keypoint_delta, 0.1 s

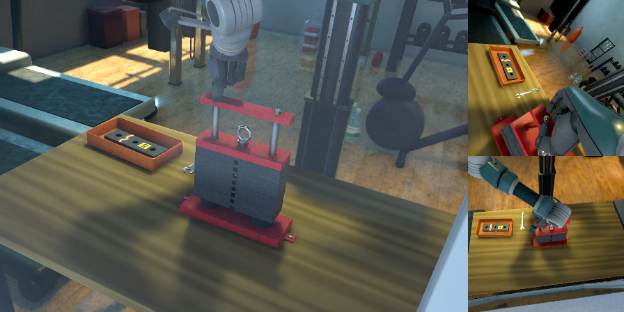R -10 319 789, 1 100 0, -6 0 100, 11, tips 18 28 106, 17 66 108, 6 43 74, -10 40 66, -21 39 59. Base. Camera 1395, 4 49 87, 100 -7 0

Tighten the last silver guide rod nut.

R500500500500501504501501495t500505500i501495500m500500500r500500500l499500500 B500500500
